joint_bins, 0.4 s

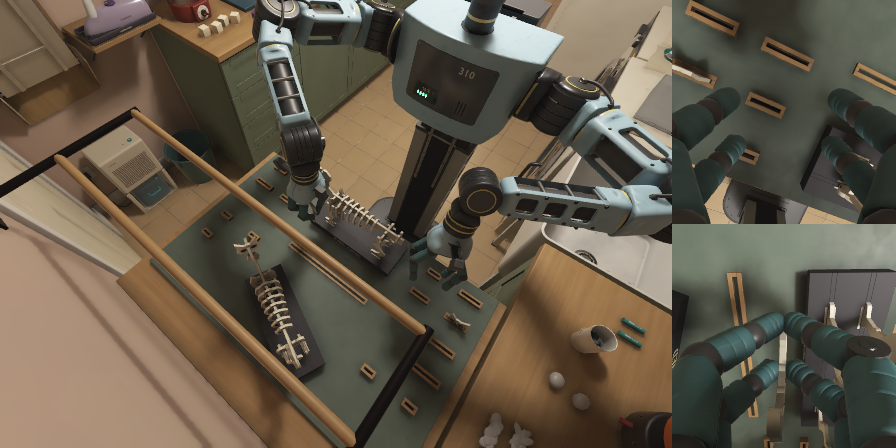R joints 109 28 -114 90 -73 76 57, 504 -107 1026, 1 0 -100, -100 0 -1, 0, tips 19 -7 131, 19 6 131, -19 7 131, -19 -10 131. L joints 102 61 -103 127 -110 80 4, 465 214 1034, 39 8 -92, 40 -91 9, 55, tips 19 36 131, 19 -36 131, -19 -36 131, -19 35 131. Torso joints 752. Base. Camera 778 194 1661, -39 -30 -87, -63 78 1

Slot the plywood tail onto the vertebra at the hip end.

139 84 142 116 146 136 158 0 128 127 128 128 129 128 128 128 128 128 128 128 114 184 115 122 105 76 26 126 128 128 128 128 128 128 128 128 128 128 128 128 127 128 128 128
